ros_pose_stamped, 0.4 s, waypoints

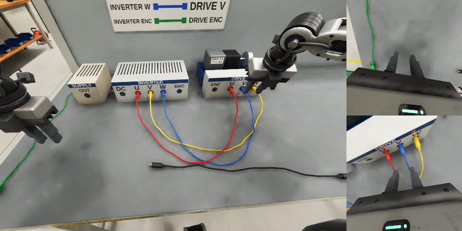R 466 -363 97, 33 -9 -94, -28 -96 0, 31. L 398 268 75, -3 0 -100, -15 -99 1, 31. Base. Head -11 46. Camera 119 -15 388, 68 -13 -72, -19 -98 0
right_pose: {position: {x: 0.4656, y: -0.3630, z: 0.0970}, orientation: {x: 0.974, y: -0.139, z: 0.175, w: 0.024}}
right_gripper: {position: 0.0306}
left_pose: {position: {x: 0.3977, y: 0.2679, z: 0.0750}, orientation: {x: 0.997, y: -0.076, z: -0.013, w: 0.003}}
left_gripper: {position: 0.0306}
base: {forward: 0.0000, left: 0.0000, turn_left: 0.000}
head: {pan: -0.191, tilt: 0.802}

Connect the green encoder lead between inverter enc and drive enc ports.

right_pose: {position: {x: 0.4396, y: -0.3777, z: 0.1040}, orientation: {x: 0.969, y: -0.173, z: 0.172, w: 0.029}}
left_pose: {position: {x: 0.3371, y: 0.3490, z: 0.0617}, orientation: {x: 0.994, y: -0.080, z: -0.071, w: -0.005}}
base: {forward: 0.0002, left: 0.0000, turn_left: 0.000}
